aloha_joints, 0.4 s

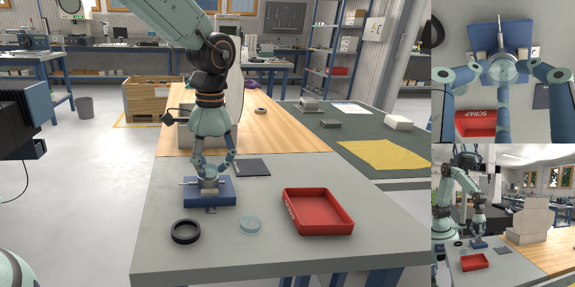R joints -22 11 107 -5 52 -25, 397 162 80, 0 0 -100, 65 76 0, 39, tips 0 -29 146, 23 13 146, -24 14 146. Torso joints 179. Base. Camera 295 -351 376, 20 89 -41, 98 -21 2
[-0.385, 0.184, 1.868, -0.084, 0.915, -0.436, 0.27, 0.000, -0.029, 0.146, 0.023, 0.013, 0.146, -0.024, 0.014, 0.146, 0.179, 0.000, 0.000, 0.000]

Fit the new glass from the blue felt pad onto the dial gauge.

[-0.384, 0.193, 1.876, -0.085, 0.896, -0.435, 0.17, 0.000, -0.015, 0.142, 0.007, 0.004, 0.139, -0.007, 0.004, 0.139, 0.179, 0.000, 0.000, 0.000]
